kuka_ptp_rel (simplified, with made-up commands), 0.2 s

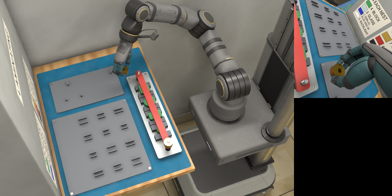R joints 91 80 125 96 -60 88 -20, 419 -156 912, 1 -1 -100, 81 59 0, 23, tips 13 21 104, 20 57 105, 5 57 105. Torso joints 338. Base. Camera 614 655 1980, -18 -52 -83, -94 33 0

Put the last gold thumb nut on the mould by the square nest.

PTP_REL {A1 0.53, A2 1.50, A3 0.97, A4 -0.18, A5 3.36, A6 3.52, A7 -6.85}
GRIP(8.4)
